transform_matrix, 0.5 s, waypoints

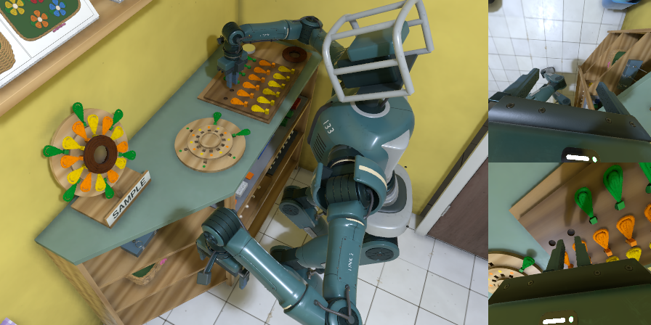R 477 -309 863, 1 0 -100, -51 -86 -1, 20. L 309 445 935, 0 -1 -100, 91 -40 0, 110. Base. Camera 192 827 1840, 12 -61 -78, -97 -23 3
right matrix: 0.859 -0.512 0.013 0.477 -0.512 -0.859 0.005 -0.309 0.008 -0.011 -1.000 0.863; gripper: 0.020
left matrix: 0.404 0.915 0.000 0.309 0.915 -0.404 -0.011 0.445 -0.010 0.004 -1.000 0.935; gripper: 0.110
base: 0.000 0.000 0.000

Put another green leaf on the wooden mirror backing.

right matrix: 0.976 -0.219 0.011 0.472 -0.219 -0.976 0.004 -0.367 0.010 -0.006 -1.000 0.853
left matrix: 0.404 0.915 0.000 0.309 0.915 -0.404 -0.010 0.445 -0.009 0.004 -1.000 0.935
